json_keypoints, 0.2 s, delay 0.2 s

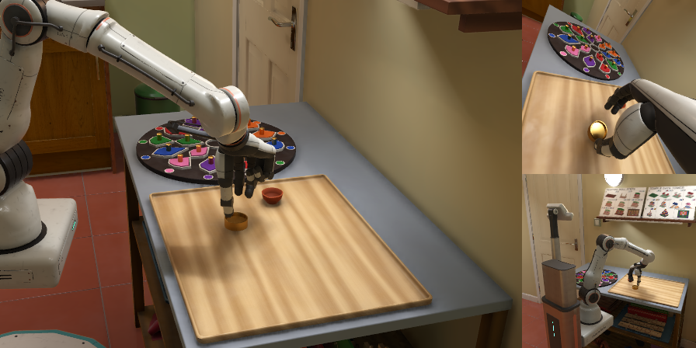R 578 -33 71, 1 1 -100, 39 92 1, 75, tips 21 18 177, 34 115 178, 9 114 178, -14 57 94, -30 55 84. Base. Camera 508 -1400 789, 8 90 -43, 100 -8 2
{"arm": {"points": [577.0, -34.0, 190.5, 559.3, -76.6, 70.0, 596.3, 10.9, 71.1], "thumb": [21.3, 18.2, 176.6], "index": [34.0, 114.7, 178.2], "middle": [8.8, 114.4, 178.3], "ring": [-13.9, 56.7, 93.9], "little": [-30.1, 55.3, 84.3]}, "base": [0.0, 0.0, 0.000]}

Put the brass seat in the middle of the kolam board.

{"arm": {"points": [577.8, -39.4, 186.3, 560.0, -82.7, 66.1, 597.6, 4.1, 66.5], "thumb": [21.4, 18.3, 176.7], "ring": [-13.9, 56.8, 94.1], "little": [-29.8, 55.8, 84.3]}, "base": [0.0, -0.1, 0.000]}
